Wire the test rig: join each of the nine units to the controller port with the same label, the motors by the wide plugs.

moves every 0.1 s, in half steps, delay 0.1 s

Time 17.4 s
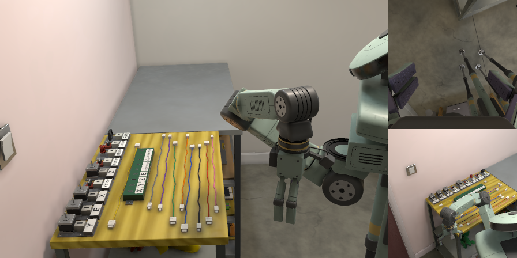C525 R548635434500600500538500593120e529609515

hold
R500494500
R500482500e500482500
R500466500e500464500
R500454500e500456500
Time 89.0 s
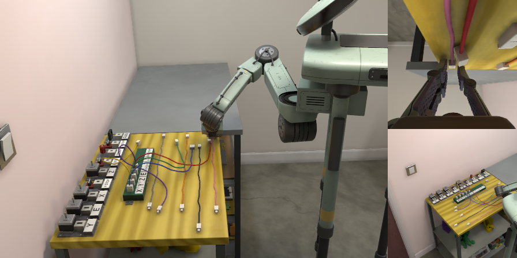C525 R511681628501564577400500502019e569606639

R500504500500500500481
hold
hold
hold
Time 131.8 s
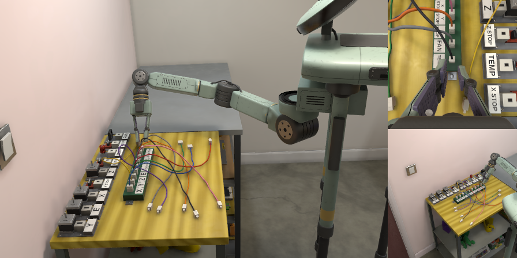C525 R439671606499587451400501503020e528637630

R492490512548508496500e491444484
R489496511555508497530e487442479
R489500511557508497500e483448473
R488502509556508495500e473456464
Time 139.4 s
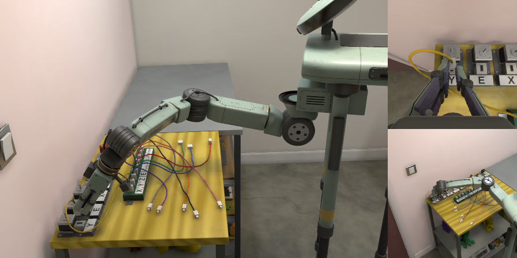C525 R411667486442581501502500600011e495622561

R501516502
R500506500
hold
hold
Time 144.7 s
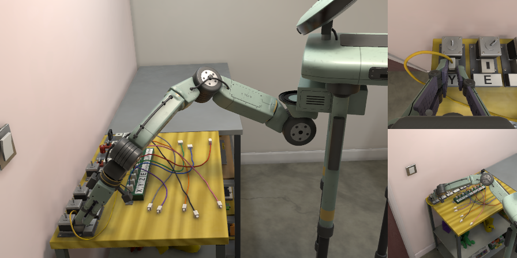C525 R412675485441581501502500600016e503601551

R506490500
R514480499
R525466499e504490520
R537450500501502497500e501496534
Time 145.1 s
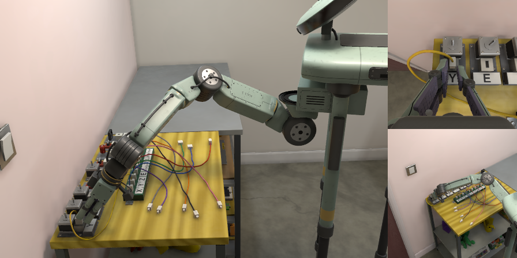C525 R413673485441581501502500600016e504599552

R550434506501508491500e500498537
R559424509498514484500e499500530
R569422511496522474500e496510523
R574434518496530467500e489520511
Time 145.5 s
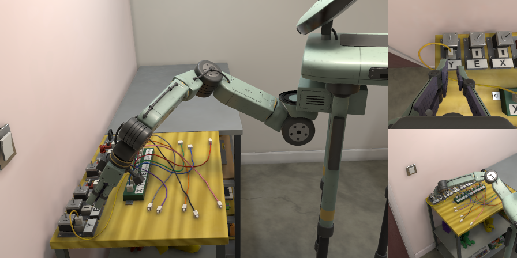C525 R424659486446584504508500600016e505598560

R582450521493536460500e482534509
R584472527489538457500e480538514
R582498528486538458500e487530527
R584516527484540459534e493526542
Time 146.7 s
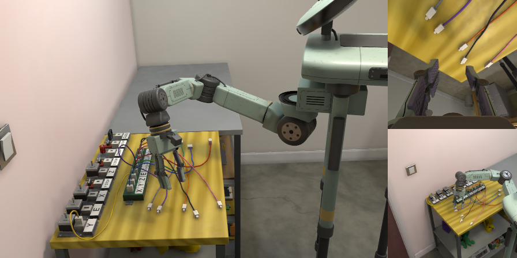C525 R479659503520593470580502560050e506621601

R592536532460540475500
R589534529461538479500
R581530526465532484500
R566526521470526488500
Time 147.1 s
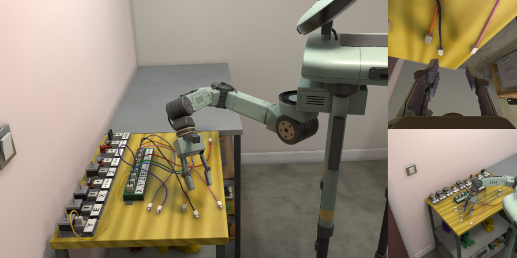C525 R499667510521576439594501534050e524639627

R546518514477518492500
R529510508487510494500
hold
R503502501499500498500
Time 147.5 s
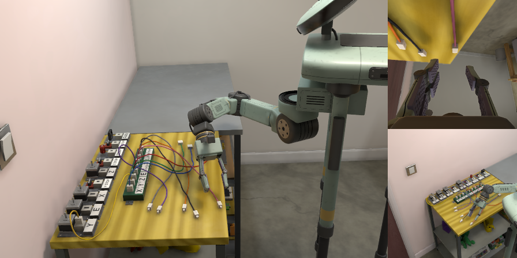C525 R510671513515563424598501520050e541653638

hold
hold
R501508497500500500468
R503518492
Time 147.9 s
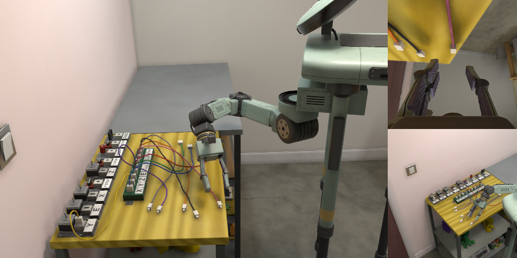C525 R510671514515563424598500520050e542653638

R504528490
R504536490
R503534492e499506496
R502526495
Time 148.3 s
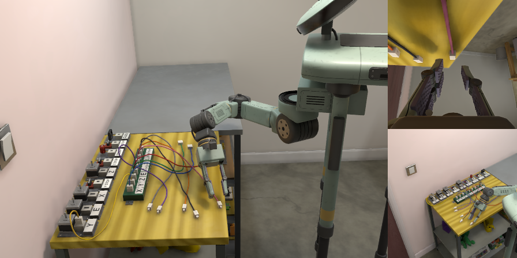C525 R511677512515563424598500520029e541656638

R501518497500500500500
R500512500
hold
hold
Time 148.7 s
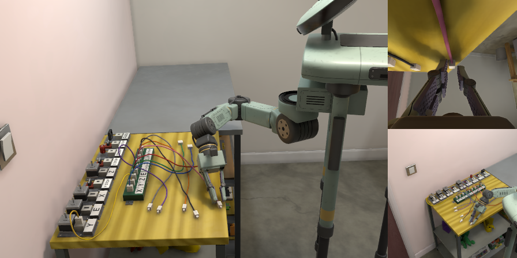C525 R511681511516563424598500520018e541657638

R498502501500500500482
hold
hold
hold
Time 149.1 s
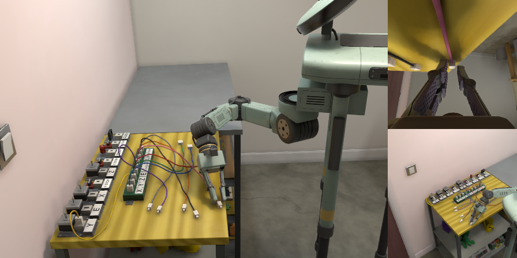C525 R511681511516562423598500520018e542657638

hold
hold
hold
hold
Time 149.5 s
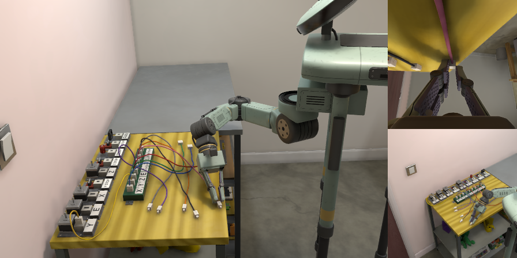C525 R511681511515562423598500520012e542658638

hold
hold
hold
hold
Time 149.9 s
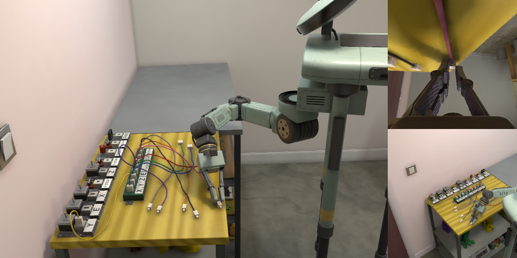C525 R511681511515562423598500520011e542657638

R502496499504498500500
R500488500507494501500
R495476498510490503500
R487464499515486505500
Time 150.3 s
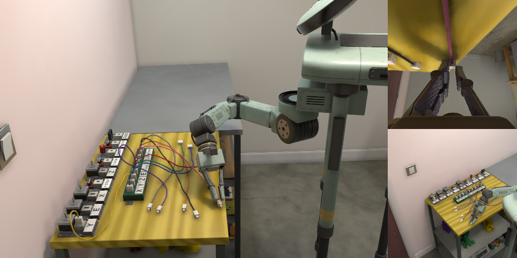C525 R511679511517565426597500523011e540655637

R472452505519484505500
R452440510520482507500
R429432517523478508500
R410428523526476511500e438420441
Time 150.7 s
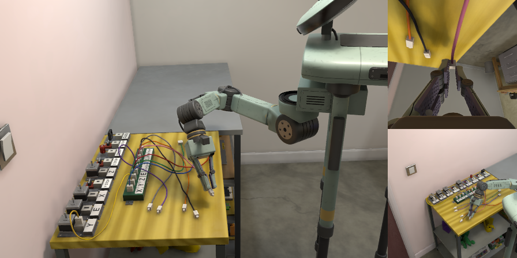C525 R503668513522576439594501535011e529643631

R400430525527474515500e439414429
R398434526531470518500e445414421
R396440526535466523500e450416412
R398446526535464527500e461422412
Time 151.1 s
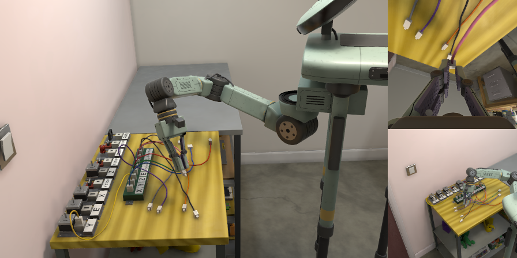C525 R481652518524589462584501555011e515625616

R398452526536462531500
R403464526535464533500
R403478528531464535500
R405494532528462538500e496470463
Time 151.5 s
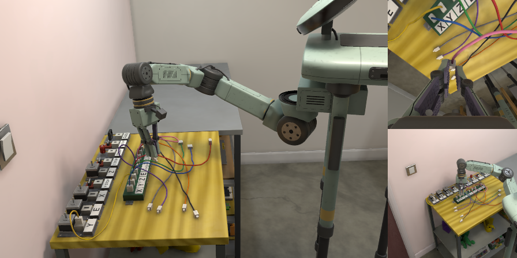C525 R459642524509599491564501577011e508611597

R406512533525462542500e501482487
R406524535523462542500e505498507
R406538540520460544500e505512524
R407546542515462543500e510522541
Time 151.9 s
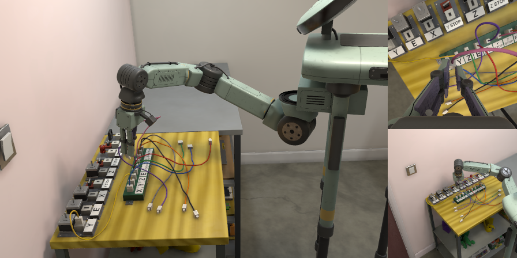C525 R439645530480598508539501592011e507607592

R409552543513462544500e512532551
R414558543511464543500e515542559
R428558535506468536500e516546556
R443560529506474530500e512546547
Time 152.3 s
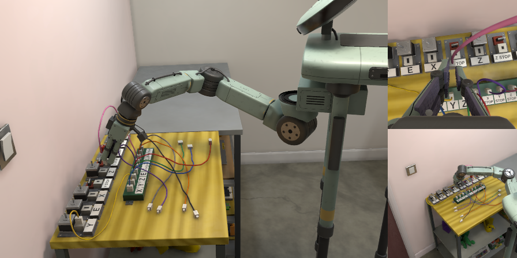C525 R420656539449586507513500599011e509614601

R465556520502484521500e509538533
R481552512500490511500
R491546506
R497538503501498502500
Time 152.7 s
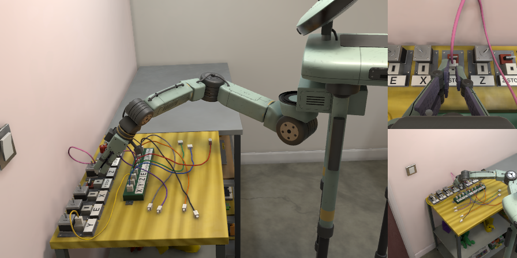C525 R413667542438579502502499600011e511622609

R499526503
R501516502
hold
hold
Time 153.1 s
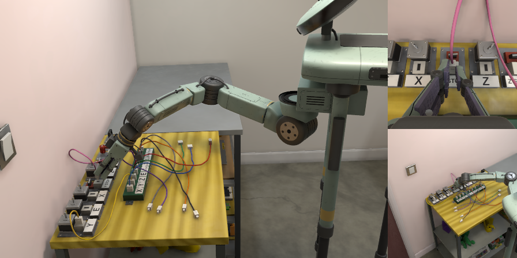C525 R413672543438578502502499600011e511625610

hold
R500504500
R500506500
R500508500
R500508500
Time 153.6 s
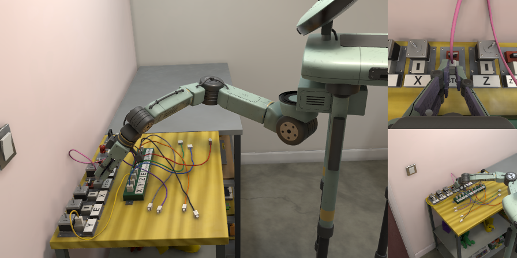C525 R413673543438578502502499600011e511626610

R498510501
R498508501
R498510501
R500510500
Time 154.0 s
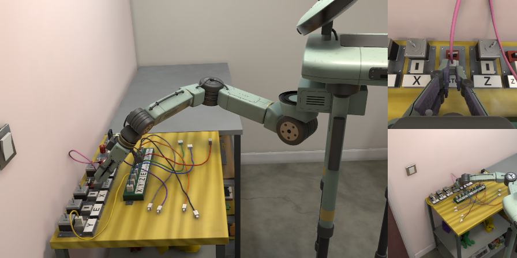C525 R413674543438578502502499600011e510627610

R500510500
hold
R500508500499502498500
hold
R500508500499500498500
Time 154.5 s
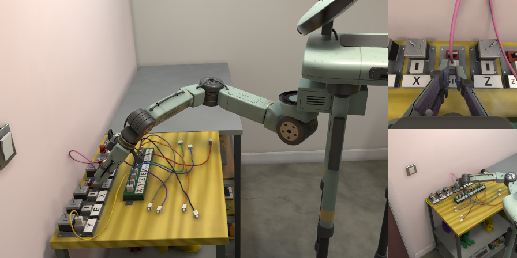C525 R413674543437578502502499600011e510627610

R498510501
R498512501
R498516501e497502497
R497520499e496500495
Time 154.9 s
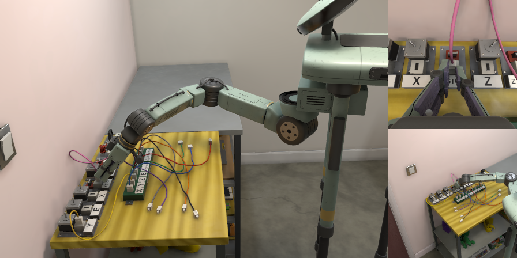C525 R413675543437578502502500600011e511627610

R496524500
R496528500
R496528500
R496526500
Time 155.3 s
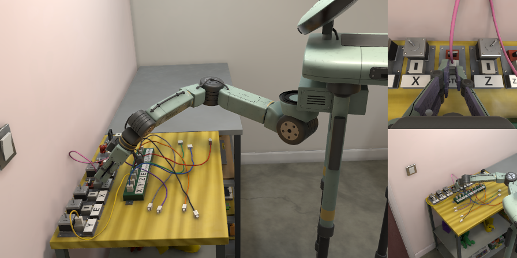C525 R413676543436577502502499600011e511627610

R496522500
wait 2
R497516499
R497510499
R500502500
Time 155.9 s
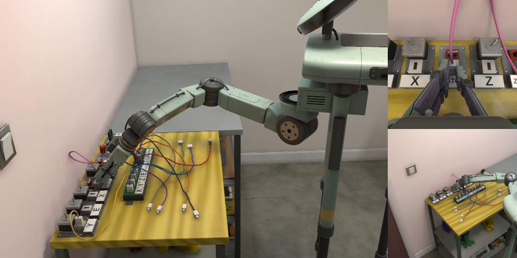C525 R413676543436577502502499600011e511627610

R500498500
R500496500
hold
hold
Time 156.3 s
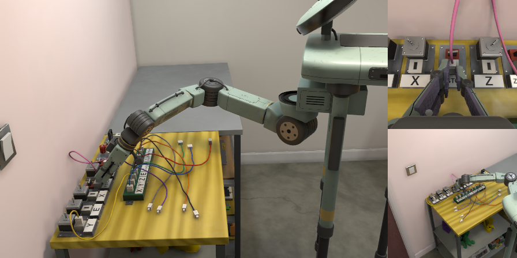C525 R413676543438578502502499600011e510627610

R502496499500500500510
R502496499500500500506
hold
hold
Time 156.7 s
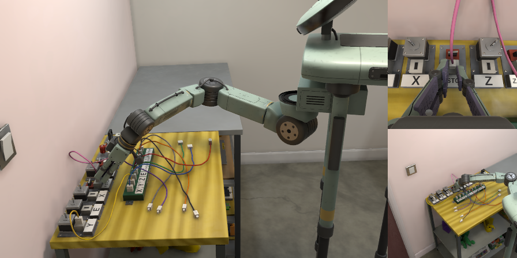C525 R413675543438578502502499600017e510627610

hold
hold
R500502500
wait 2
R506492500
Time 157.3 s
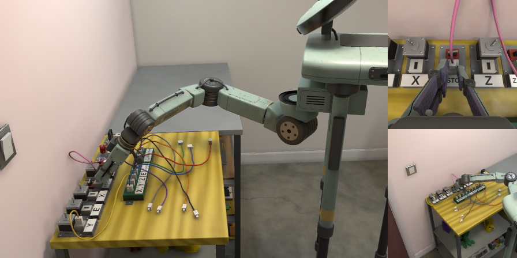C525 R413676543438578502502499600017e510627610

R515482500
R526466500e515474511
R536452499
R547440499
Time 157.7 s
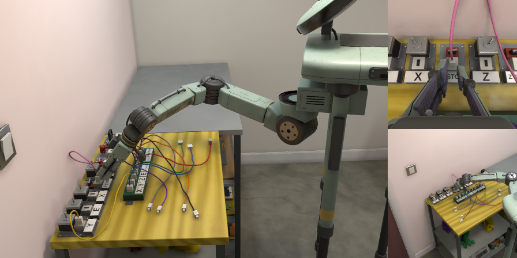C525 R416672543438578502502500600017e512624611

R554434500
R557434507500496496500e534458521
R560438515502490488500
R561446529503480480500
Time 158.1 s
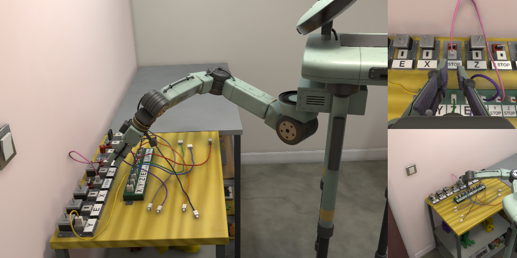C525 R428657543438579501501499600017e519616616

R561456545503472471500
R564466558505466464500
R566478562510460460500
R567490566513458458500e519498514
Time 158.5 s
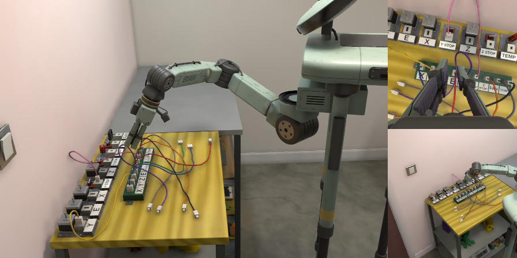C525 R442647552455589493481498598017e527614623

R567500566515458457500e514494509
R569510565518458458500e509496505
R568520563521458461533e506498504
R568528563526458464500e506498504
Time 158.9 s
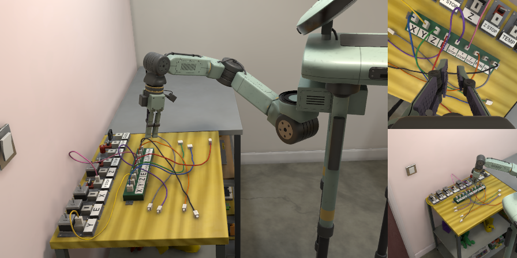C525 R456647566486599494451498587017e531613626

R568530561529458465500e510490503
R570534562532456466500e522468500
R572536562533458470500e527466502
R572534562535460473500e525480507
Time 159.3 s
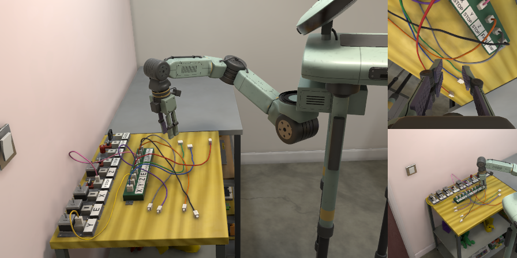C525 R472653580510598515425498566041e534610627

R572536562538458476500e526488511
R573536559539458478500e530486512
R575536558540460482500e536480509
R575536558542460486500e541478512
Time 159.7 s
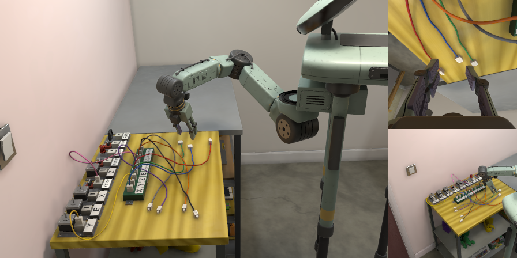C525 R488661593517587546408498539050e541606629

R572534557540460488500e543480511
R566530551536464492500e540484510
R556526544530470494500
R540520529520480496500
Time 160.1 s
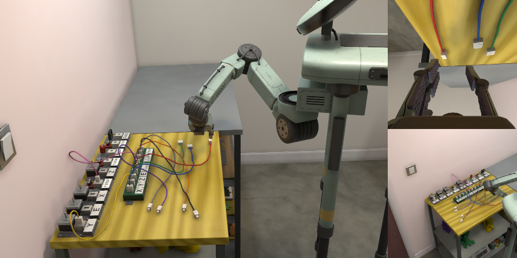C525 R503668606506568573400498509050e550602632

R525512518514488497500
R512506508
hold
R500500500500500500500
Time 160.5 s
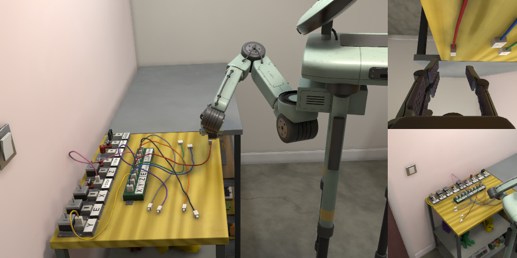C525 R510671610498559581400500498050e554601632

hold
hold
R500508504500500500468
R497516510
R498524516500498500500
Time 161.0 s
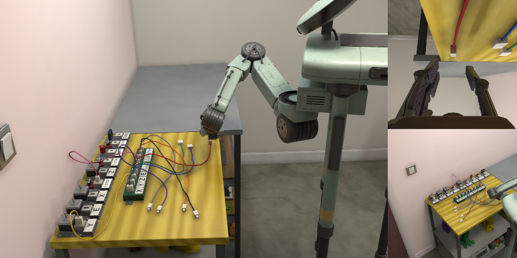C525 R510673611498559581400500498048e554601633

R499530518
R499528513498498501500
R499524507
R499516503
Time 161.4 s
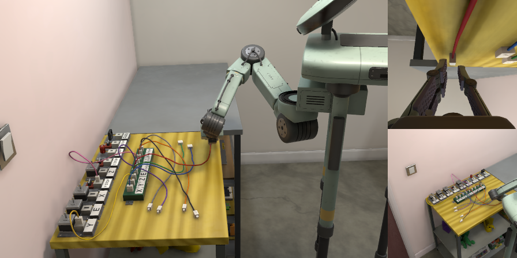C525 R509678614497559581400500497018e554604634

R498510501
R500504500
hold
R500500500500500500482
hold
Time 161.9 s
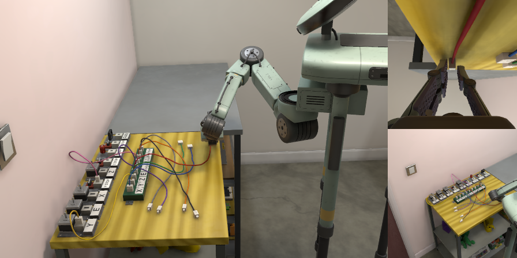C525 R509680614497559580400500496018e554606635

hold
hold
hold
hold
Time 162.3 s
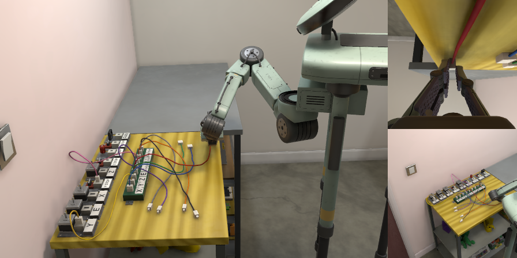C525 R509680614497559580400500496012e553606635

hold
hold
hold
R500504500
R500506500
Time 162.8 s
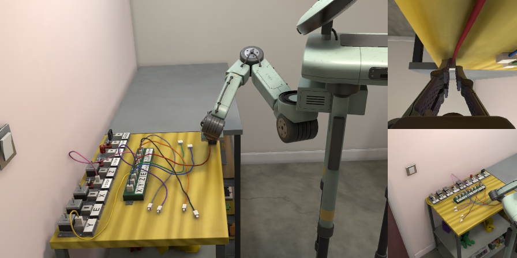C525 R509680614497559580400500496011e554606635

R500508500
hold
hold
R500502500496502500500
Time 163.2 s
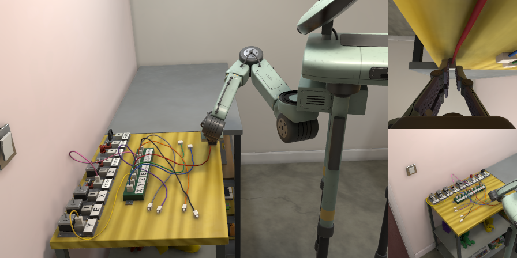C525 R509680614497558581400500496011e553606635

R498494501494504500500
R496480500489510500500
R489464494486514501500e519486499
R475454480484518502500e498484490
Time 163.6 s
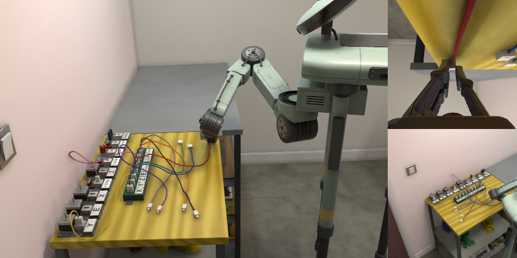C525 R509679614500562578400500500011e555606636

R457448463482520503500
R438444443479522502500
R428444428479522502500e429490464
R418444419476524505500e424484451
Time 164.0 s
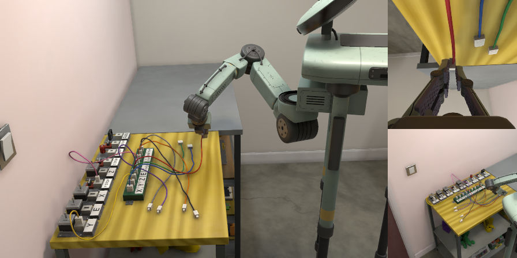C525 R500667606510573567401499516011e551603632

R414444414473528509500e427484447
R414452414470532512500e433494451
R412456415469534514500e438502454
R415458416468536517500e445506455
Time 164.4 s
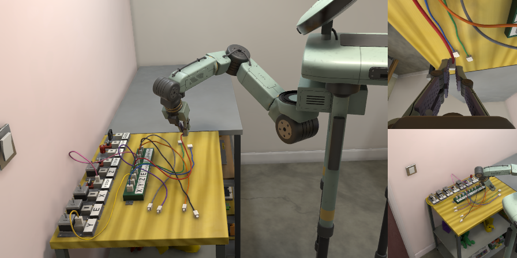C525 R481655588519586548407500537011e534601621

R414458414468538522500e451504457
R417462417470538523500e458502459
R418464414472540526500e462502459
R420474413473540528500e469504465
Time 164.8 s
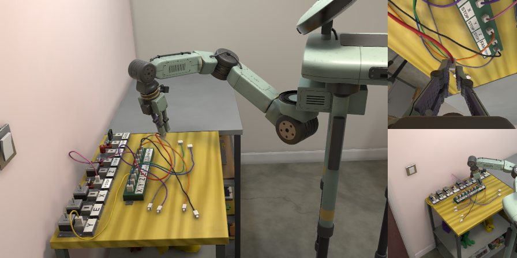C525 R463646569516596521421500562011e523601611

R422484413473540530500e475504469
R421496411477540533500e469524476
R422506408479540534500e468532478
R424516406482540535500e465538477
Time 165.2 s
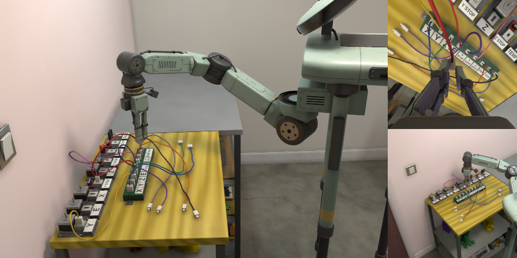C525 R445641549498600499444499583011e515604603

R425518405483540539500e465536473
R424524401486540540500e462540464
R426528402490538539500e462536453
R432536406491536538500e468524448
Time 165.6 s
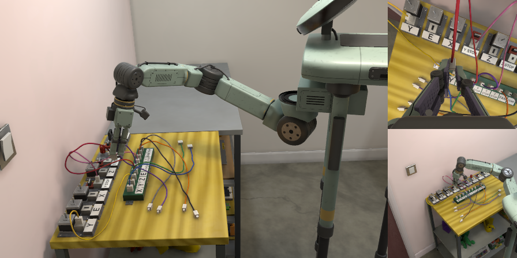C525 R429645528470595492471499596011e507611595

R440546414493532535500e475516448
R452558433496524527500
R465566449497518520500
R477566468500512515500
